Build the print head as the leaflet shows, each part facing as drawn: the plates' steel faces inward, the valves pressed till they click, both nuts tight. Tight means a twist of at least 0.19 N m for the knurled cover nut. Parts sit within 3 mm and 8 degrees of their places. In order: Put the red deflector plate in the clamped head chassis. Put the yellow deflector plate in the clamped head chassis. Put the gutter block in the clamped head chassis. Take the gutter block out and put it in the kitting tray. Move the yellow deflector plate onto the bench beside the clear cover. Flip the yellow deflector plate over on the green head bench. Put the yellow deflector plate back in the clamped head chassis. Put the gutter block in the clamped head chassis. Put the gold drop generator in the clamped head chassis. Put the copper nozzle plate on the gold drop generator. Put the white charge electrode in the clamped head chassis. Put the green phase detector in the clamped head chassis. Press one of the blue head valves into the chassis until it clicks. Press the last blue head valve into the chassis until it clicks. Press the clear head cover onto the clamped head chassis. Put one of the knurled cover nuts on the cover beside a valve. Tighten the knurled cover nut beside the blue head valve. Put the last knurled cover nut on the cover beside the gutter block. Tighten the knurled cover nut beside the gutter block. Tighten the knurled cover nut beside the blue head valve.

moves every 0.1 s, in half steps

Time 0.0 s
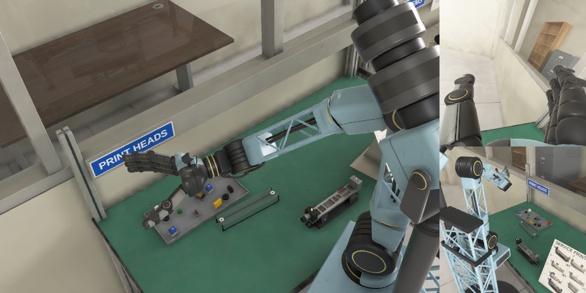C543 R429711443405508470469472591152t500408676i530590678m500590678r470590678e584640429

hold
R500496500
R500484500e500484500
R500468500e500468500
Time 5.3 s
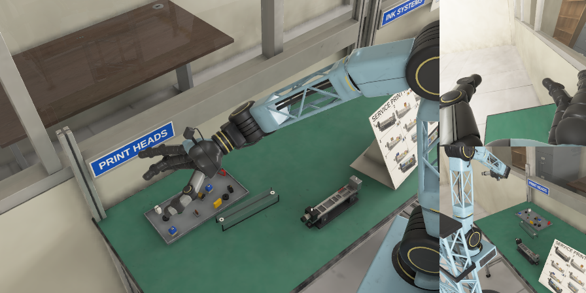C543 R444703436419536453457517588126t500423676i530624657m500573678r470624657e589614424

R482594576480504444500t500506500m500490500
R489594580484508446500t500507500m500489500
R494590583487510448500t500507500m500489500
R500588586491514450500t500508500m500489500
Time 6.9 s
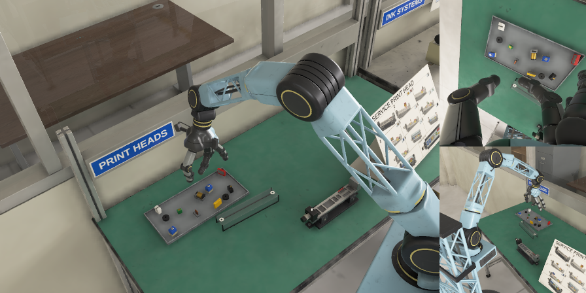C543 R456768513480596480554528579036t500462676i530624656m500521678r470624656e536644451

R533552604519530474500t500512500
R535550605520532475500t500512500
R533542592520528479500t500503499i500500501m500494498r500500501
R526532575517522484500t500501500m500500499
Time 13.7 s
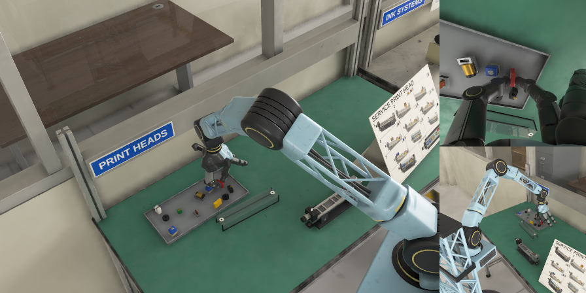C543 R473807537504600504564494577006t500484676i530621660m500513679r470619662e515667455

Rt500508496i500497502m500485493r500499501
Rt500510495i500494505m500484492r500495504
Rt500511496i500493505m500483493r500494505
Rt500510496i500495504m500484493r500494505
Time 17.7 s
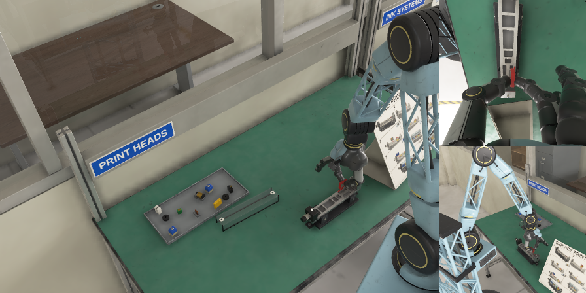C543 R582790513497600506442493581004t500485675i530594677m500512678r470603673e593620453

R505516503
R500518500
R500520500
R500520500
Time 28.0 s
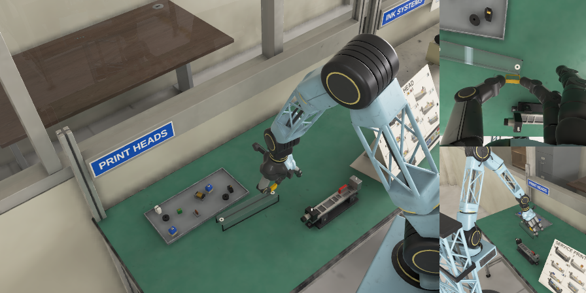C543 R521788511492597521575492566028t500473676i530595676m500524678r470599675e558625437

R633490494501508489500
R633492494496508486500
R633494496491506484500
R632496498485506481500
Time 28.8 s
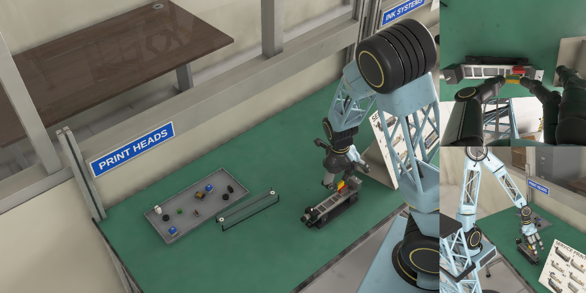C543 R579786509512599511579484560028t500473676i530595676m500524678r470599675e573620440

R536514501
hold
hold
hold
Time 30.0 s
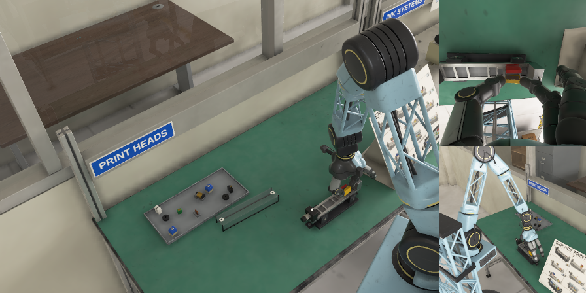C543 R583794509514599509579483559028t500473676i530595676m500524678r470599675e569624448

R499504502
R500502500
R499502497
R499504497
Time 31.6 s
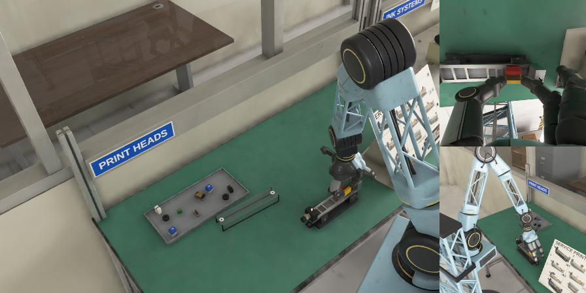C543 R583796509514599510579483558028t500476675i530595676m500527678r470599675e568625450

hold
hold
Rt500503499m500491498
Rt500499500m500499500
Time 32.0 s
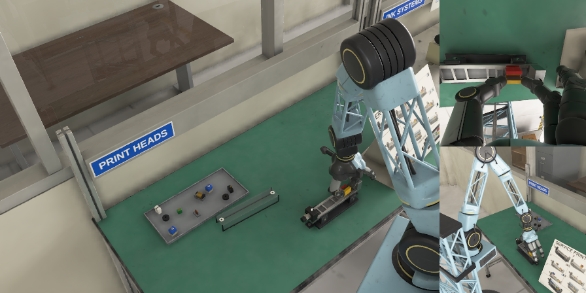C543 R583796509514599510579483558029t500476675i530595676m500528679r470599675e568625450

Rm500500499
Rm500500499
Rt500499500m500500499
Rm500501500
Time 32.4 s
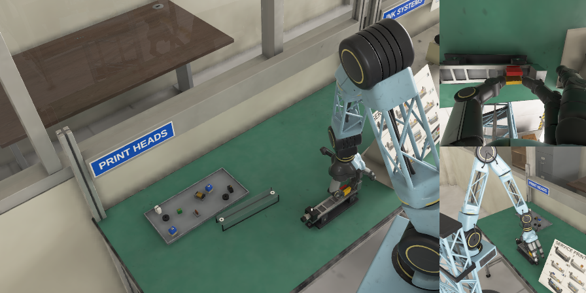C543 R583797509514599509579483559032t500474675i530595676m500529678r470599675e568625450

R500500500t500495500m500504500
Rt500495500m500505501
Rm500505501
Rt500499500m500505501
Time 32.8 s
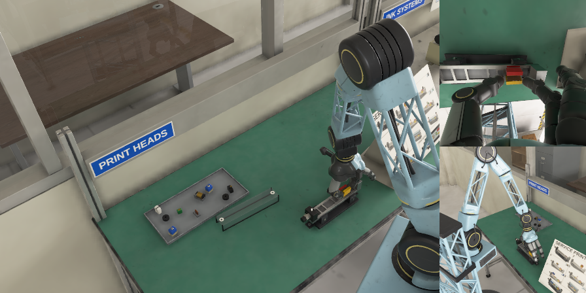C543 R583797509514599510579483559037t500470675i530595676m500530678r470599675e568625450

R500500500m500505501
Rm500506501
R500500500
R500500500
R496488500500496500500m500506501
R487466502500486500500
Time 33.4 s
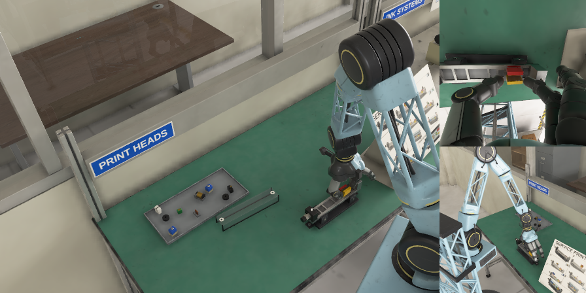C543 R583796509514599510579483559042t500469675i530595676m500534679r470599675e568625449

R458460507501472503500t500500501i500530481m500495500r500526482
R415474518504456505500t500501500i500529482m500492498r500524483
R383492528506448506500t500500501i500523484m500497499r500520485
R371498529510450507500m500497499
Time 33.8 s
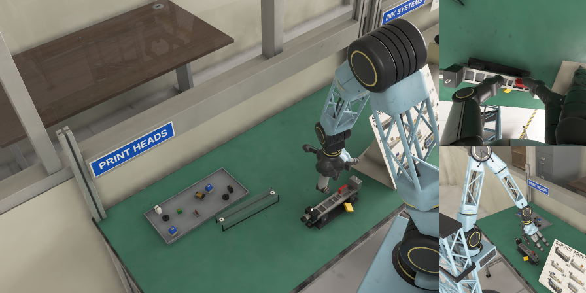C543 R567790513508598516559483579037t500470676i530622659m500530678r470620661e570622443

R372500527509452509500t500502500i500502498m500496499r500504496
R372502527507454508500t500506498i500498502m500489497r500499501
R370504531503456506500t500500499i500501499m500499500r500501499
R369504530500456504500t500498500i500501499m500502501
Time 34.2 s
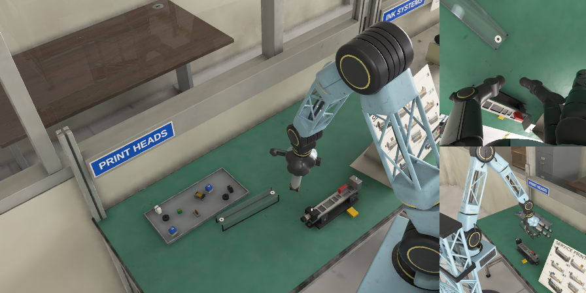C543 R539790519498598521530481593028t500473675i530624658m500524676r470623658e565625446

R370506531497456501500t500497501e476526546
R372508532495456497500r500502498e468532551
R370510531491454495500i500502498e459540555
R369510532486454492500e450550560
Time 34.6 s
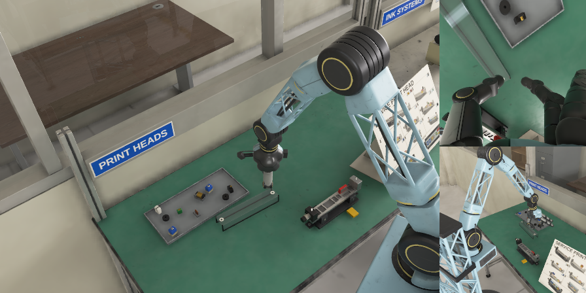C543 R515791524494598517502483599035t500470676i530623659m500528678r470623659e557632456

R371516533485452490500i500503497
R371522533485448490500
R396530526489452494500
R437538516495464497500
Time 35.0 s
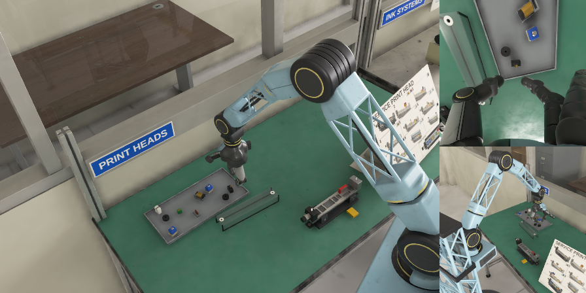C543 R488795530499600505465495593035t500470676i530622659m500528678r470623659e545646469

R474532506499480502500
R493516501501492503500
R500504500
hold
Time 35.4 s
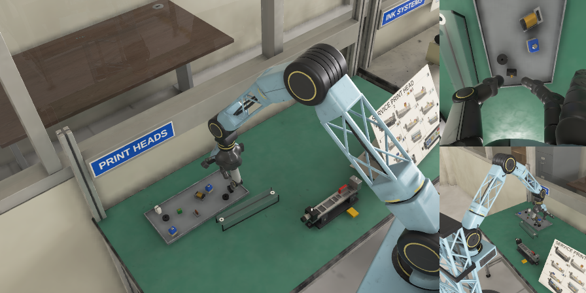C543 R482801532499600503452496588035t500470676i530622659m500528678r470623659e542650472

hold
hold
R501516498500502500500
R499534497
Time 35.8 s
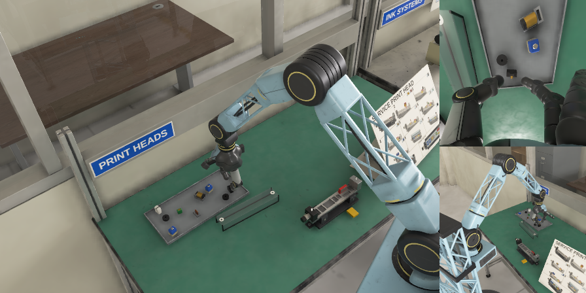C543 R482803531498600504453496588035t500470676i530622659m500528678r470623659e542650472

R499538497
R501528498t500501500i500502498m500499500r500502498
R500516500t500505500m500495500
R500510500t500508500m500492500
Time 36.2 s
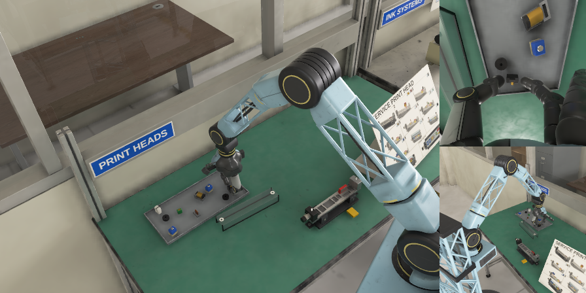C543 R482808531498600503453496588033t500471676i530621660m500527678r470622659e540654474

Ri500503497m500494500
Rt500504499i500502498m500494498r500502498
R500500500t500508497i500499500m500487495r500499501
Rt500513495i500496503m500478491r500495504
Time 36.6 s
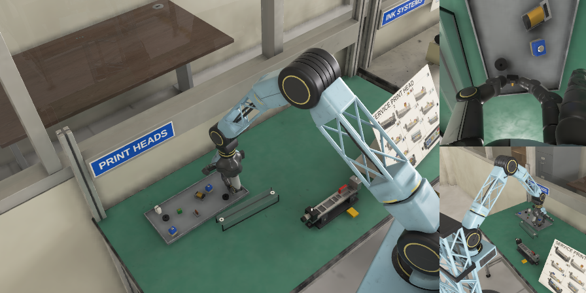C543 R482809531498600504453496588021t500476675i530618663m500521677r470621661e539654474

Rt500514495i500494505r500492506
Rt500515495i500495504m500479492r500491507
Ri500496503r500492506
Rr500492505
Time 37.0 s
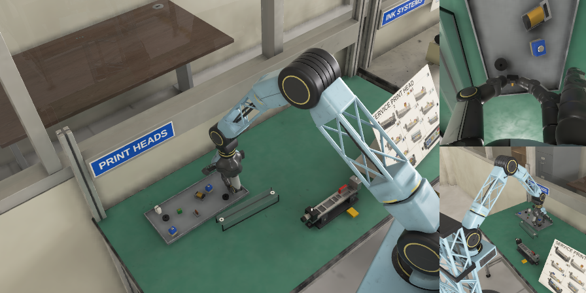C543 R482809531498600504453496588020t500477675i530611668m500520677r470611668e539654474

Rt500514495i500497502r500496502
R500498500r500497502
R500492500r500494503
R500484500
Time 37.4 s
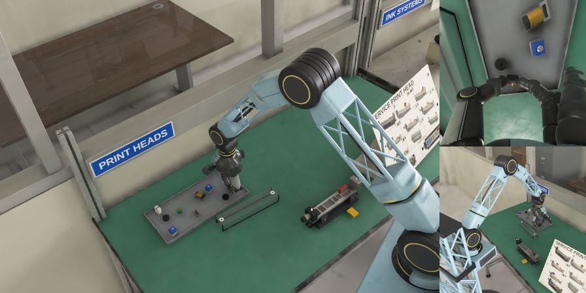C543 R482808531498600504453496588020t500477675i530608670m500520677r470604672e540654474

R500472500i500499501r500496502
R500464500r500496502
R500474500i500499500r500495502
hold
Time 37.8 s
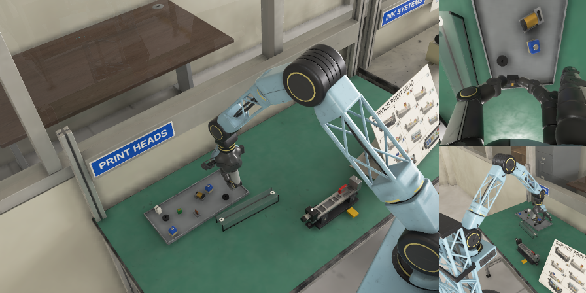C543 R482802531498600504453496588020t500477675i530605672m500520677r470598675e542650472

R500500500
Rr500498501
hold
hold
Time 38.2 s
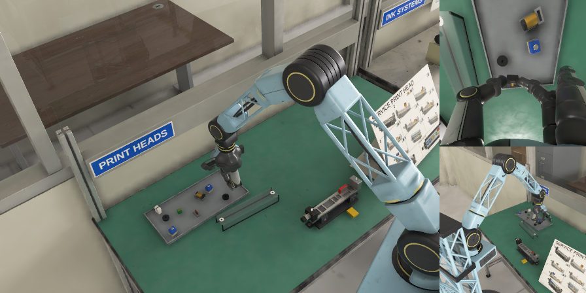C543 R482802531498600504453496588020t500477675i530602674m500520677r470595676e542650472

R512480499500522500500
R527460496501544503500
R553452490502562505500
R576460486505572507500
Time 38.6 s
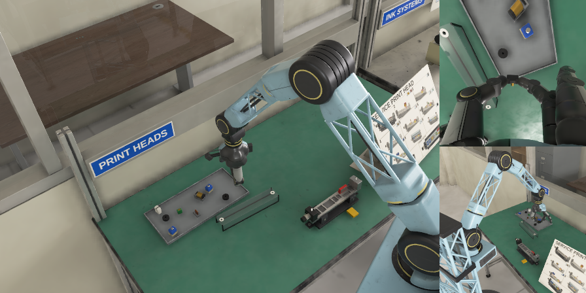C543 R488796530497600505480495598020t500477675i530601674m500520677r470595676e545645467

R593468486508578511500
R601474481508578515500
R609478483508578518500
R611482482508578518500
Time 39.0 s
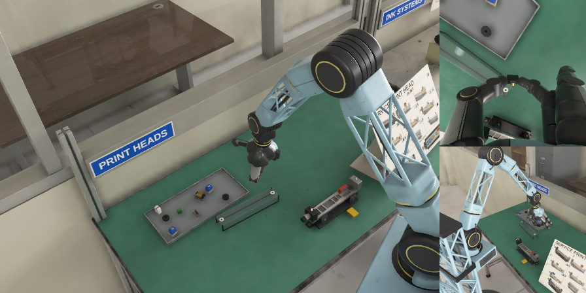C543 R512789527490598515545491589020t500477675i530601674m500520677r470595676e555633455

R615486480503578515500
R619488482498578512500
R619490484494578511500
R619492482494578508500
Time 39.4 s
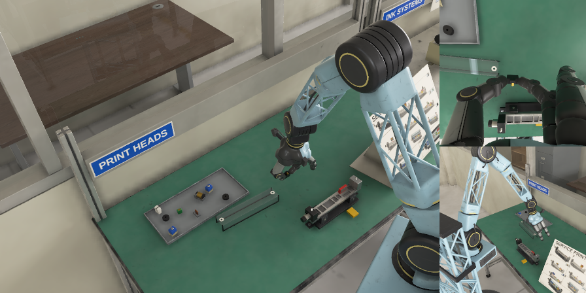C543 R537787523490598519587499549020t500477675i530601674m500520677r470595676e566625448

R618494483491578504500
R615496484487578502500
R612498485482578500500
R610500486479578498500
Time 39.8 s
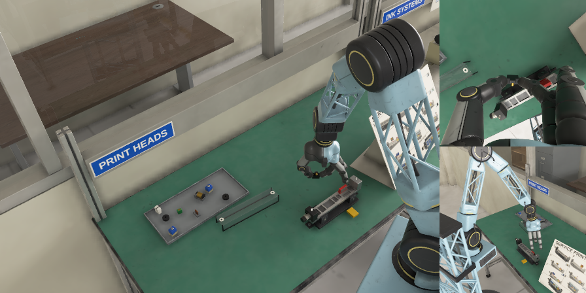C543 R562786519497599513600504492020t500477675i530601674m500520677r470595676e570622444

R606504488478578495500
R600506490480578494500
R593510491485578494500
R582514491489574494500
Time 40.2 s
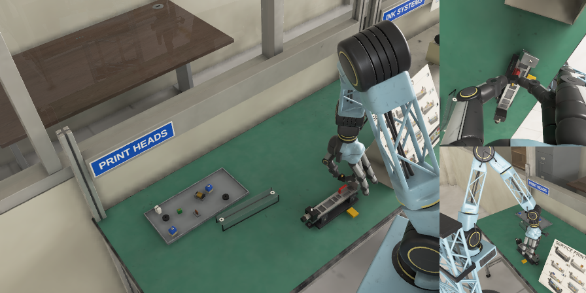C543 R581787517502600501583499444020t500477675i530601674m500520677r470595676e566625448

R555522495495560497500
R529524497496542498500
R510516498499522497500
hold
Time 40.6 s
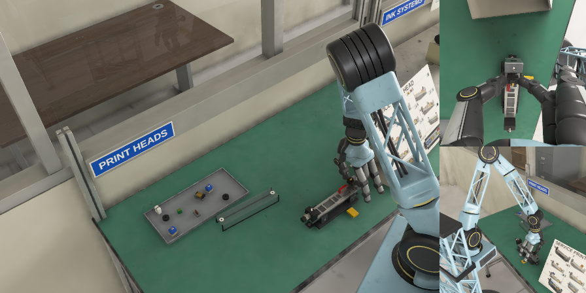C543 R589791516503600498559496419020t500477675i530601674m500520677r470595676e561629454

R500500500
hold
hold
hold
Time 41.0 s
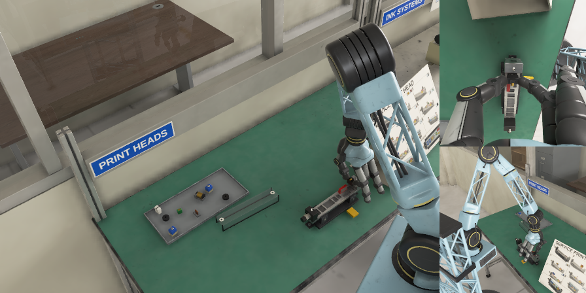C543 R589791516503600498560496420020t500477675i530601674m500520677r470595676e561629454

R502512501
R504524502
R504526502
R500520500
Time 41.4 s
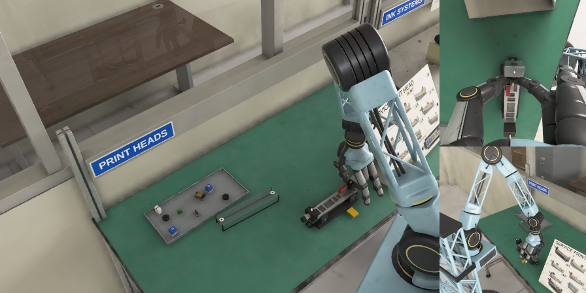C543 R589796516504600498560496420020t500477675i530601674m500520677r470595676e560631457

R501514498
R500510500
hold
R499502502
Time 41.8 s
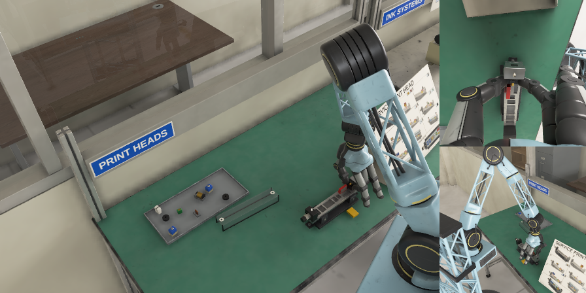C543 R589797516504600498560496420020t500477675i530601674m500520677r470595676e560632459

R498502499
R499502497
hold
R501502498
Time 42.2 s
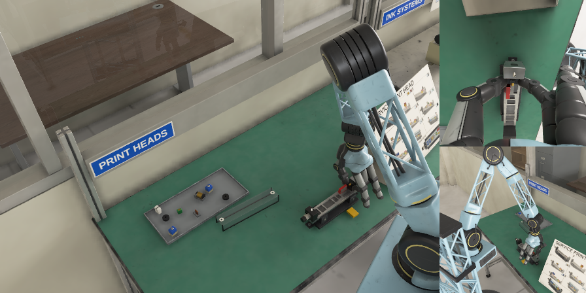C543 R589798516504600498560496420020t500477675i530601674m500520677r470595676e560632460

R502502501
hold
R499502502
R497502501
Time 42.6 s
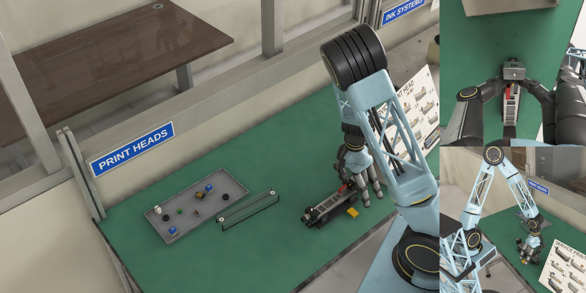C543 R589798516504600498560496420020t500477675i530601674m500520677r470595676e560632460

hold
R498500499
R500502500
R502502501
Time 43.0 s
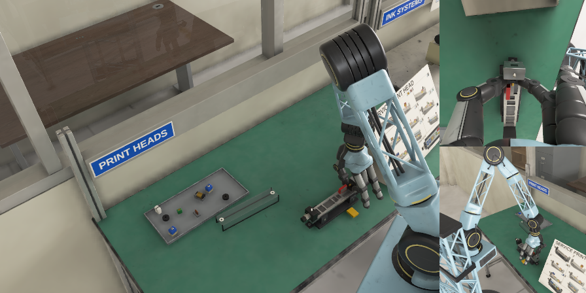C543 R589799516504600498560496420020t500477675i530601674m500520677r470595676e559633460

R502502501
hold
hold
Rt500511496i500505497m500484494
Rt500504499i500502499m500494499
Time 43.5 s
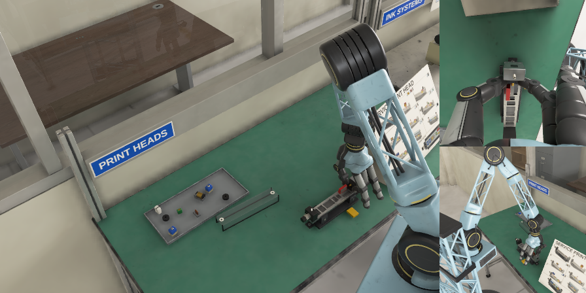C543 R589799516504600498560496420020t500477675i530602674m500521677r470595676e559633461

Rt500499500i500501500m500501500
Ri500499500
Rt500499500m500500499
Rt500499500
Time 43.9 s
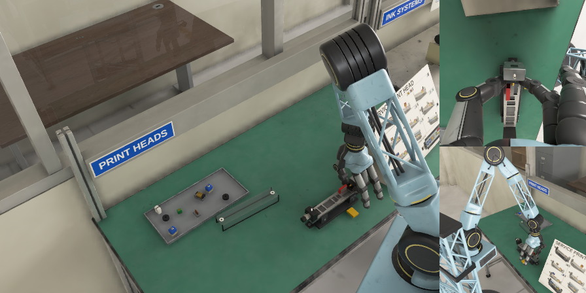C543 R589799516504600498560496420024t500475676i530601674m500523677r470595676e559633461

Rt500497500i500505497m500503500r500505497
Rt500496500
Ri500504498
Ri500509495r500512494
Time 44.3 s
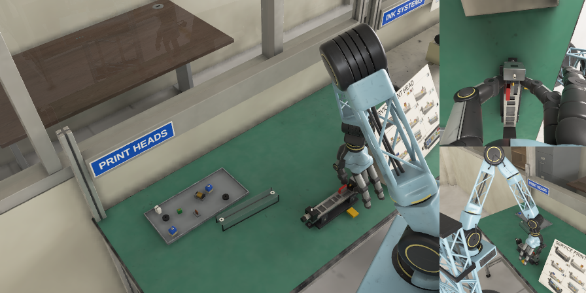C543 R589799516504600498560496420030t500472676i530606671m500525678r470600673e560633461

Ri500514490m500501500r500518489
Ri500510493r500519488
Rm500501500r500514490
Ri500505495r500508493
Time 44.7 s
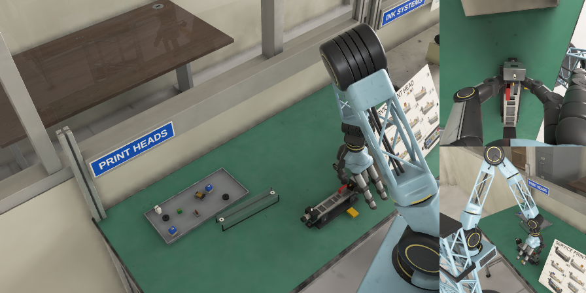C543 R589799516504600498560496420032t500471676i530617663m500526678r470622660e560633461

R500494500500498500500t500498500i500507494m500503500r500504496
R497472501500492500500t500494500i500507494m500506500r500503497
R491450500500482500500t500493500m500507500
R470446500502458501500
